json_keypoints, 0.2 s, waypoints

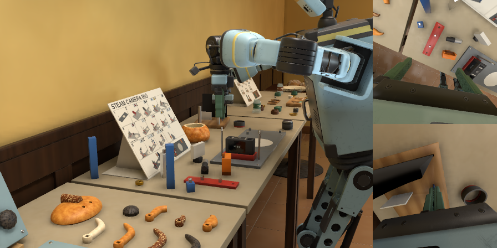R 461 -596 891, 1 0 -100, -99 10 -1, 1. L 421 306 1103, 0 0 -100, 0 -100 0, 110. Base. Camera 337 1707 1376, 14 -97 -22, -99 -14 -2
{"right": {"points": [459.6, -595.8, 1011.2, 471.6, -596.6, 891.3, 450.8, -594.5, 891.1]}, "left": {"points": [421.1, 306.0, 1222.5, 420.7, 240.6, 1102.7, 420.6, 370.6, 1102.3]}, "base": [0.0, 0.0, 0.000]}

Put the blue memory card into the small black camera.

{"right": {"points": [459.1, -595.9, 1022.2, 470.2, -596.7, 902.3, 450.3, -594.7, 902.1]}, "left": {"points": [421.0, 306.3, 1222.5, 420.7, 240.9, 1102.8, 420.6, 370.9, 1102.3]}}
